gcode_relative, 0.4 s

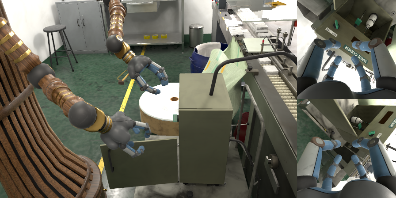R 659 -307 948, 44 50 -74, 84 7 54, 54, tips 0 -37 179, 37 0 179, 0 36 179, -36 0 179. L 722 -10 1011, 70 -20 -68, -66 18 -73, 54, tips 0 37 179, 36 0 179, 0 -36 179, -37 0 179. Camera 829 -1032 1569, -14 85 -52, 99 12 -7

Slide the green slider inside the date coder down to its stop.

T1 G91 G1 X0.6 Y-0.1 Z-36.2
T2 G91 G1 X-0.1 Y0.9 Z-36.8 A0.0 B0.0 C0.0 S53.8
